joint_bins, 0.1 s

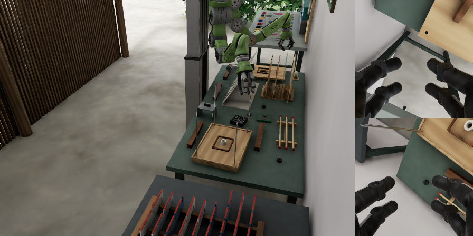R joints 62 -14 77 67 142 116 -39, 328 -665 352, 27 -51 -82, -38 73 -57, 46, tips 18 -31 146, 18 31 147, -18 31 147, -18 -31 147. L joints 28 11 21 90 115 144 116, 486 455 200, 11 21 -97, -90 -40 -19, 31, tips 18 24 147, 18 -24 146, -18 -24 146, -18 24 146. Torso joints 734. Base. Camera 471 -2083 1085, -29 79 -54, 95 32 -4

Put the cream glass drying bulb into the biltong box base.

128 128 128 128 128 128 128 93 128 128 128 128 128 128 128 128 128 128 128 128 120 135 122 119 134 122 131 64 128 128 128 128 128 128 128 128 128 128 128 128 128 128 128 128
